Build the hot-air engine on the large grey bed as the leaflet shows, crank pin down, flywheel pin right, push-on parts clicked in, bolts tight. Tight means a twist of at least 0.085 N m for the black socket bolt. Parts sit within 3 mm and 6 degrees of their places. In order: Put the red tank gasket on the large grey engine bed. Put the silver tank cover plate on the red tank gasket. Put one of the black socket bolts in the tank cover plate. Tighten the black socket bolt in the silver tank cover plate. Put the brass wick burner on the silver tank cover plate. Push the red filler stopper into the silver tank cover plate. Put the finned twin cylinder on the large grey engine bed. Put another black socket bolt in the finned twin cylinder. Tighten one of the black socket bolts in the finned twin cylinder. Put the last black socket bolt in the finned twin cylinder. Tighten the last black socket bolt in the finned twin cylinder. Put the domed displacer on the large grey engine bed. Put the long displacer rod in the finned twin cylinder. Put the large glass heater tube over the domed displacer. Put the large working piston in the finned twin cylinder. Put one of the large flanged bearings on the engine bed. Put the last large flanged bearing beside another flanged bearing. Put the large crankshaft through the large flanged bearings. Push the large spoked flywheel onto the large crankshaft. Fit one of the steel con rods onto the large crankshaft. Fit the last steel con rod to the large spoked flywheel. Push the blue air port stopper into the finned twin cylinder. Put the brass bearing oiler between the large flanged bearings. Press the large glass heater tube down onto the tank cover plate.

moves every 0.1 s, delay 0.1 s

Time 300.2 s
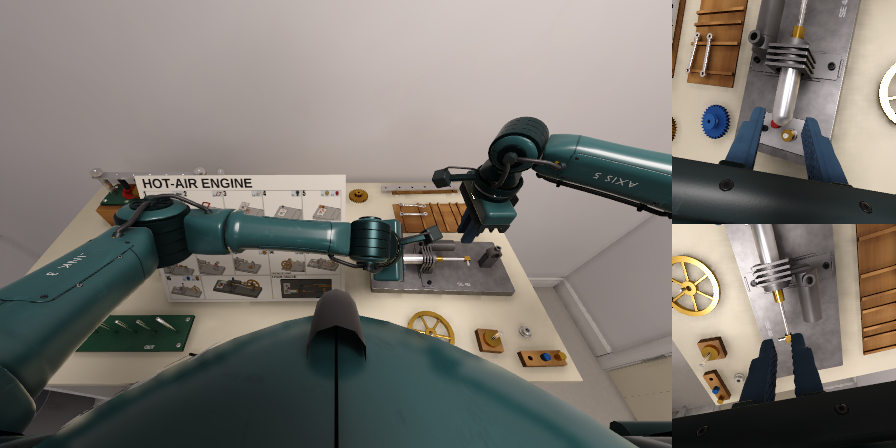C550 R572609330503600501502499600015e626547280 L542624328543581540498545411036e443573304 E500550

hold
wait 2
B498502496
B496506490
B494511483
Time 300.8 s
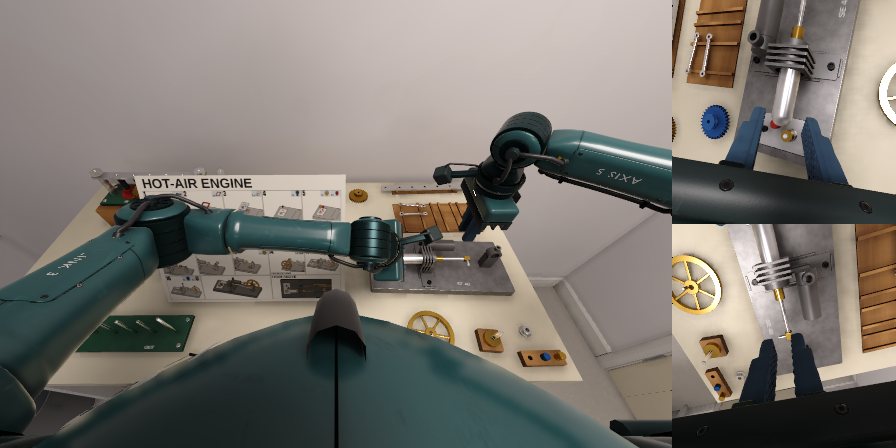C550 R572608330503600501502499600015e626547280 L542624328543581540498545411036e443573304 E500550

B492515477
B490519470
B488522464
B486526458
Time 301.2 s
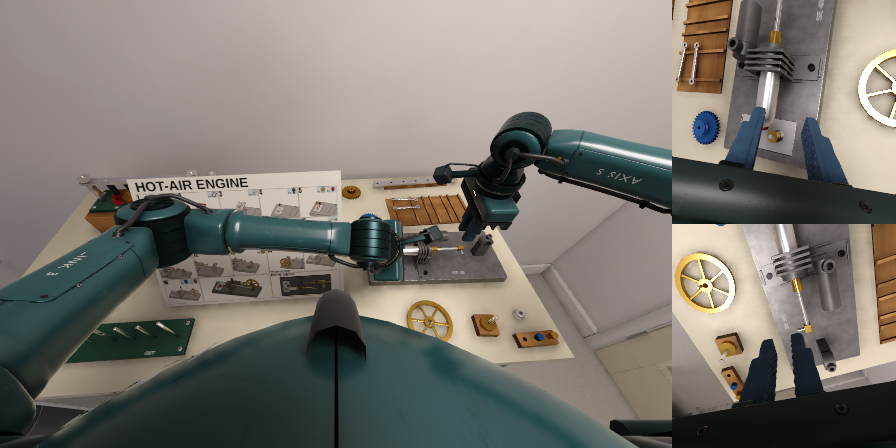C550 R572608330503600501502499600015e626547280 L542624328543581540498545411036e443573304 E500550

B485529454
B483532449
B482534445
B482536443
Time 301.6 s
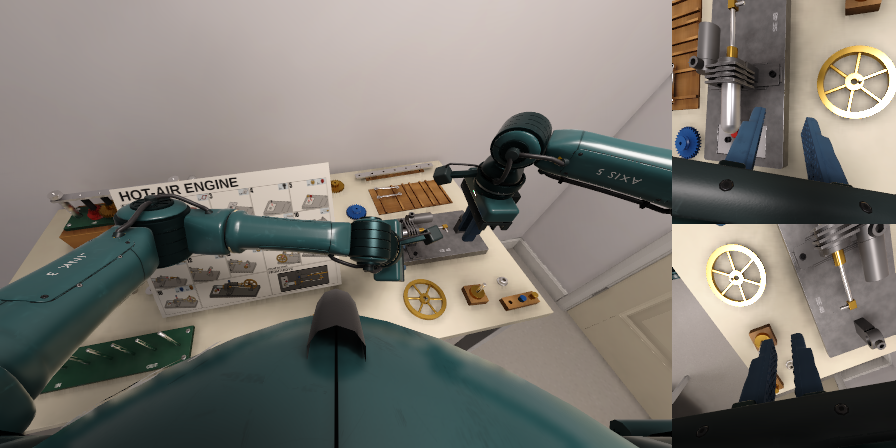C550 R572608330503600501502499600015e626547280 L542624328543581540498545411036e443573304 E500550

B481537441
B481538440
B480538440
B481537441
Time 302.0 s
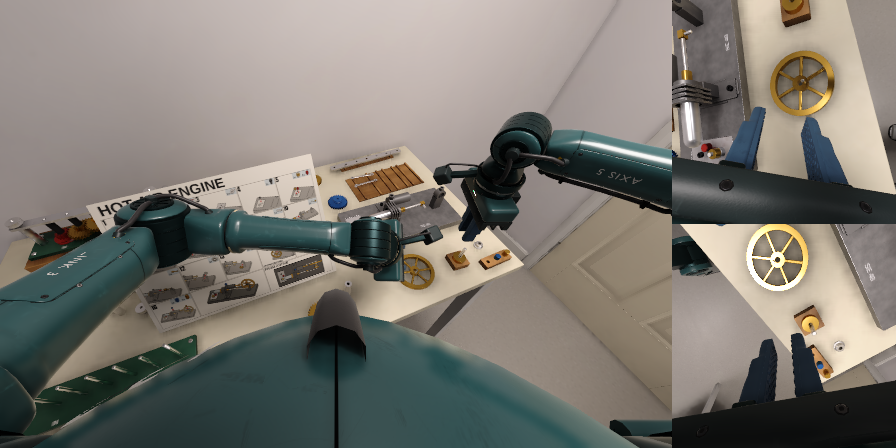C550 R572608330503600501502499600015e626547280 L542624328543581540498545411036e443573304 E500550

B481536442
B482536443
B483534446
B484531450
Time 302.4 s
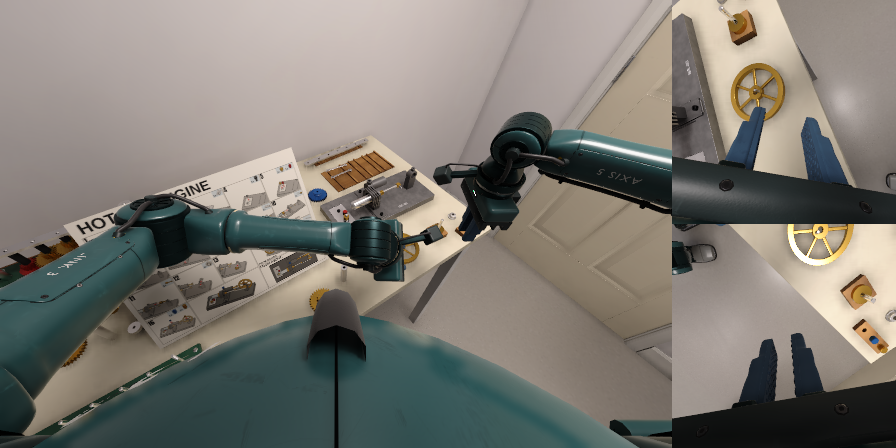C550 R572608330503600501502499600015e626547280 L542624328543581540498545411036e443573304 E500550

L500500500 B485528455
B486525460
B488522465
B490518471
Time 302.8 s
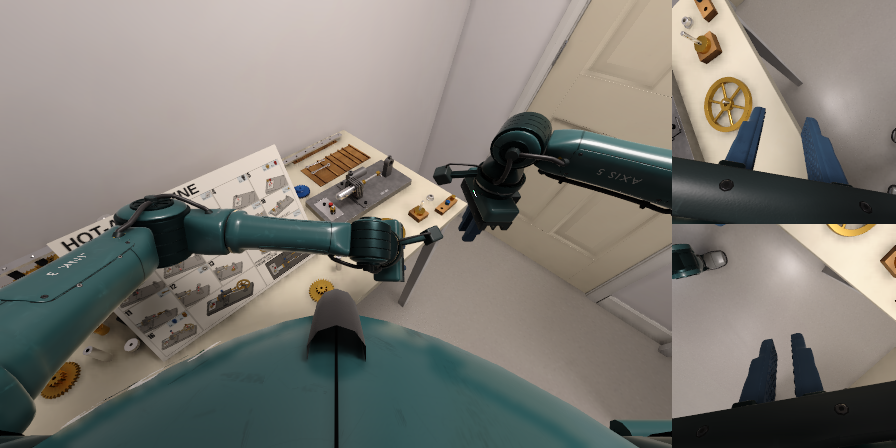C550 R572608330503600501502499600015e626547280 L542624328543581540498545411036e443573304 E500550

B492514477
B495510484
B497505491
hold
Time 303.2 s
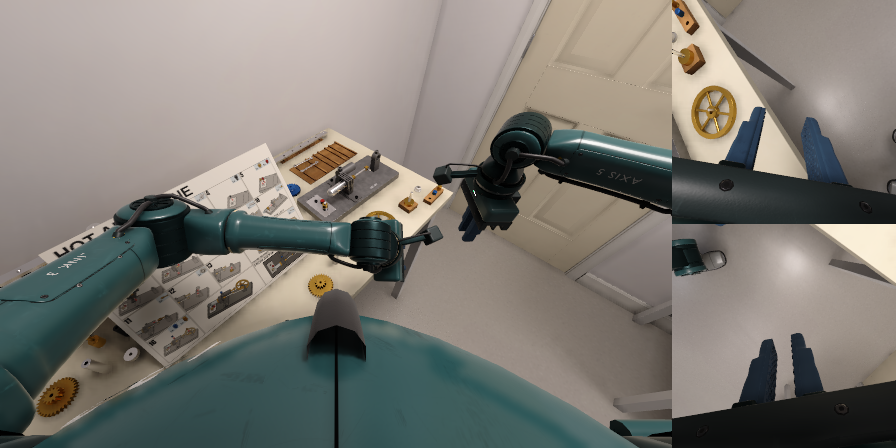C550 R572608330503600501502499600015e626547280 L542624328543581540498545411036e443573305 E500550

hold
hold
hold
L495490503499500501512
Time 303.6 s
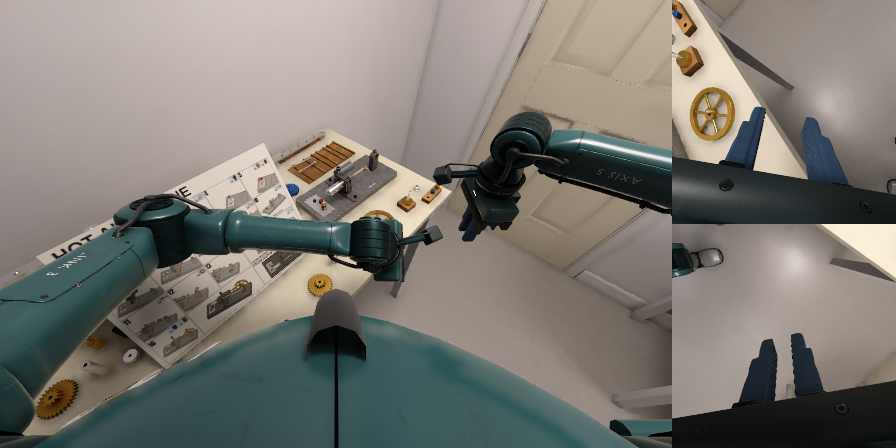C550 R572608330503600501502499600015e626547280 L542624328543581540498545411036e443573304 E500550

L489478507499500502500
L481468511498500504500
L473460514497500505500
L466457515497500505500
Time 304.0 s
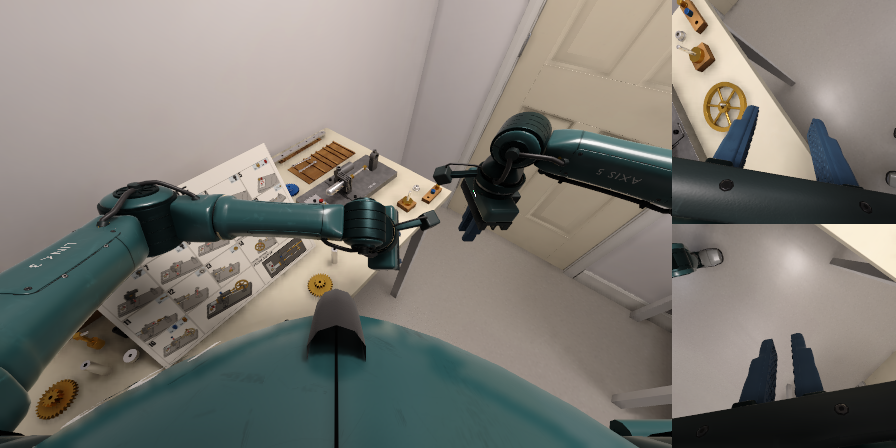C550 R572608330503600501502499600015e626547280 L537616331541583539497544410048e440567307 E500550

L461459515497500506500
L456462515496499506500
L452466515496499506500
L449469514497500506500
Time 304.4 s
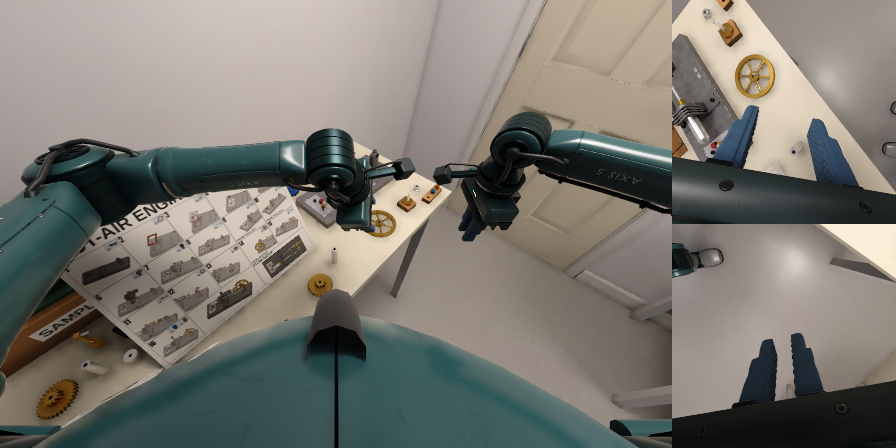C550 R572608330503600501502499600015e626547280 L520597337533588535494539408048e427554308 E500550

L447473513497500506500
L445477513497500505500
L443480512497500505500
L442484511496499506500
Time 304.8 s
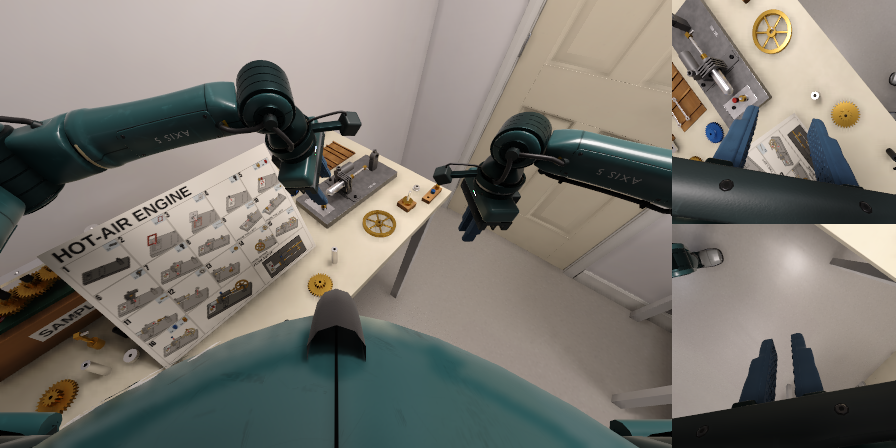C550 R572608330503600501502499600015e626547280 L496585343526592531491534406048e411545303 E500550

L441486511496499506500
L440489510497500505500
L440492509497500505500
L440495508497499506500
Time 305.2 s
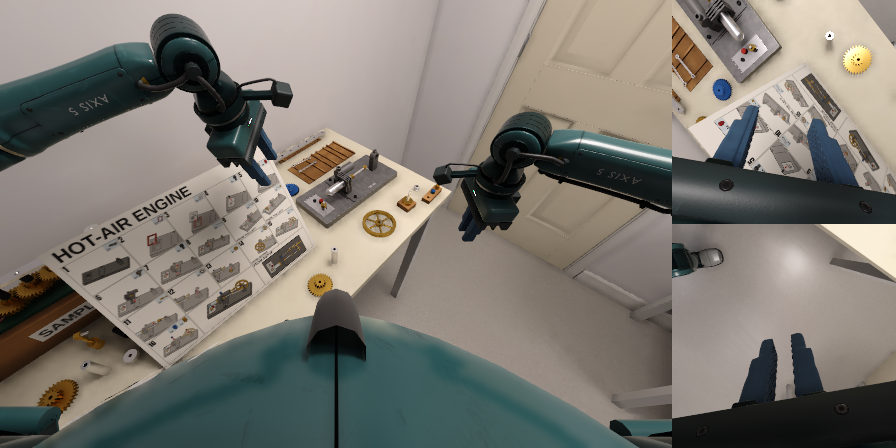C550 R572608330503600501502499600015e626547280 L470578347519595526489528405048e398541293 E500550

L440497508497499506500
L439499507497500505500e481495479
L439501506497500505500e483495480
L439504506497499505500
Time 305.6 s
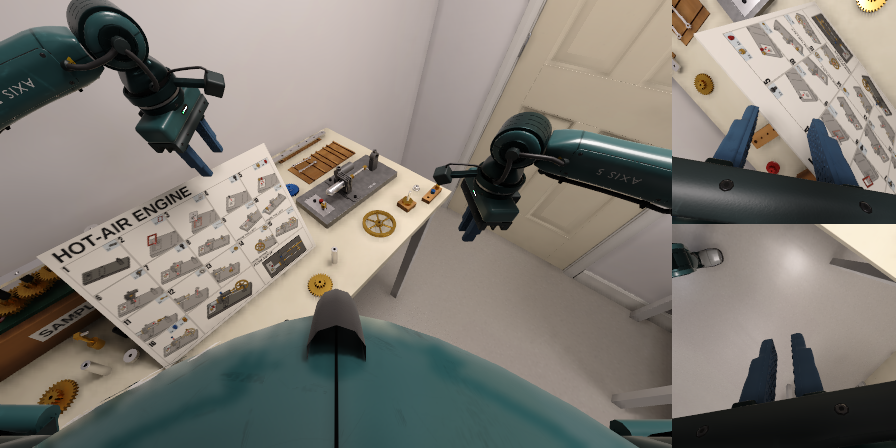C550 R572608330503600501502499600015e626547280 L443577350511597521488522403048e388540284 E500550

L439506505497499506500
L439509504497500506500
L440511503497500506500
L440515501497499506500
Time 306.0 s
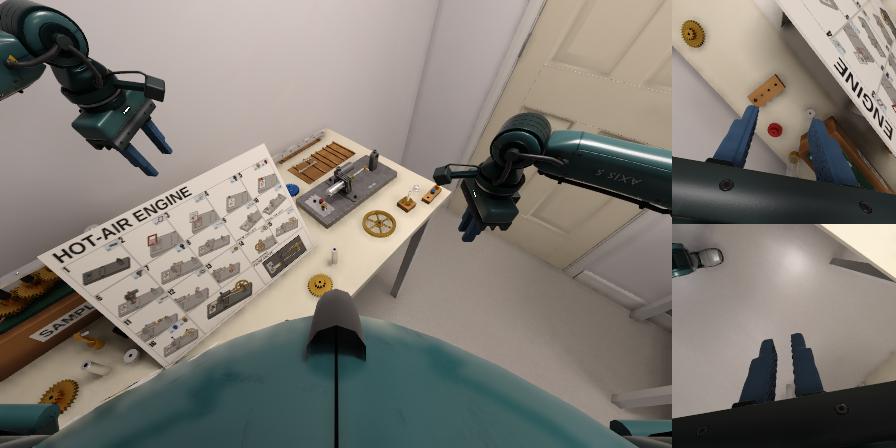C550 R572608330503600501502499600015e626547280 L416579352503599516487517402048e383540276 E500550

L441518500497499506500
L442521499497500506500
L444524498497500507500
L447529496497499507500
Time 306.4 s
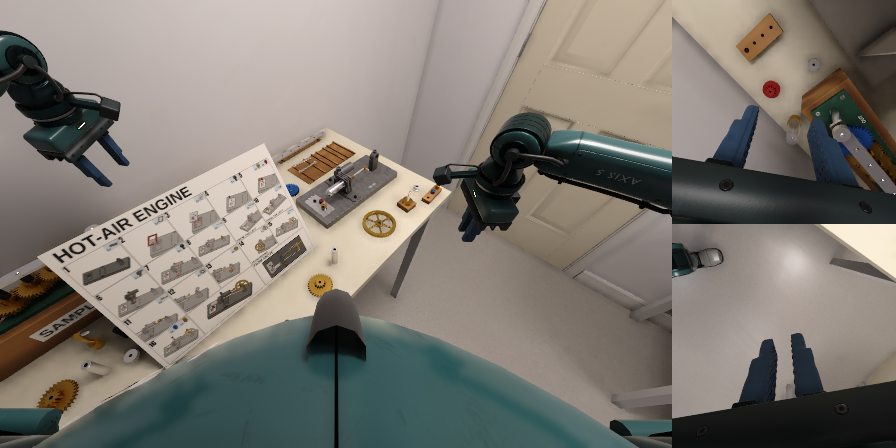C550 R572608330503600501502499600015e626547280 L389587352495599511486510402048e381541272 E500550

L450533494497499507500
L456536494497500507500
L465536494497500506500
L476530496498500505500
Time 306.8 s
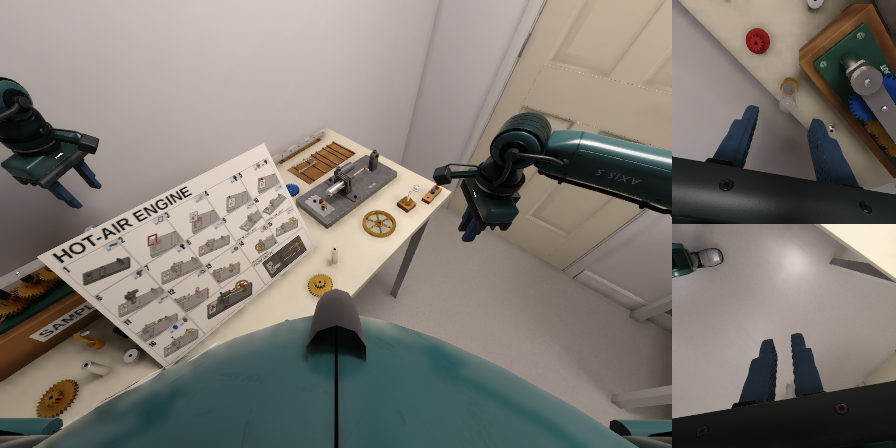C550 R572608330503600501502499600015e626547280 L367602350485599506486503401048e380545271 E500550

L484521498499501504500
L492510499
hold
L501500500
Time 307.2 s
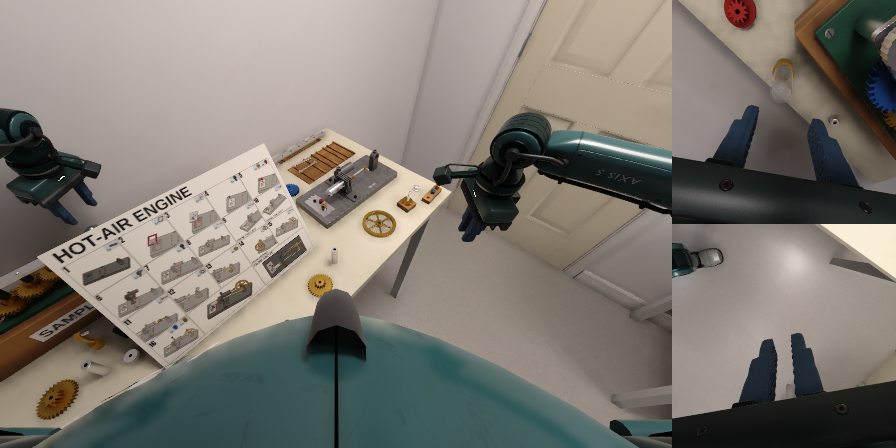C550 R572608330503600501502499600015e626547280 L359611348480598503485500401048e381548272 E500550

hold
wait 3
L500500501
hold
hold
